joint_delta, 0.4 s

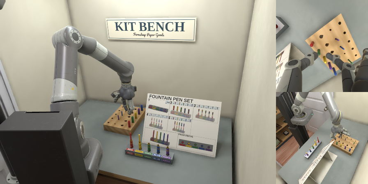R joints -11 35 -38 107 19 55 -93, 566 -164 149, 5 4 -100, 84 54 6, 24, tips 0 -25 175, 30 124 157, 0 23 178, -30 124 158. Torso joints 798. Base. Camera -603 -365 875, 89 10 -45, 8 -100 -6

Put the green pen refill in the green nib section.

R538630557274475592457501t500499500i500499500m500500500r500500500 B500500500
